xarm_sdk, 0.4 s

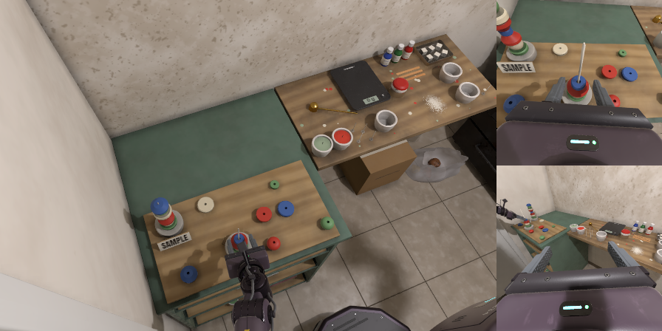R 314 -479 1127, 79 58 -22, 60 -80 2, 110. L 536 338 972, 77 -14 -62, -17 -99 0, 54. Base. Camera 245 452 2033, 42 -20 -88, -42 -91 0
right.set_servo_cartesian([313.5, -478.8, 1127.0, 173.5, -77.5, 43.1])
right.set_gripper_position(850)
left.set_servo_cartesian([535.7, 338.0, 971.7, 179.8, -51.5, -9.8])
left.set_gripper_position(415)
base.move(0.0, 0.0, 0.0)

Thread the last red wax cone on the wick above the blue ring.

right.set_servo_cartesian([312.3, -478.9, 1127.4, 173.3, -77.4, 43.3])
left.set_servo_cartesian([512.9, 296.8, 979.0, 179.6, -52.4, 3.0])
left.set_gripper_position(538)
base.move(0.0, 0.1, 0.0)
